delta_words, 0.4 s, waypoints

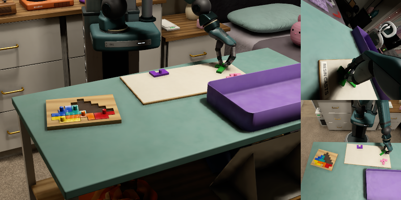R 301 677 1673, -5 99 -11, 89 0 -46, 5, tips 15 36 124, 24 55 125, 7 57 126. Camera 712, 1 45 89, 100 -1 0

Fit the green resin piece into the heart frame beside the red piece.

R left 11 up 31 near 9 cw 1 close 5t500506499i499498499m500496499
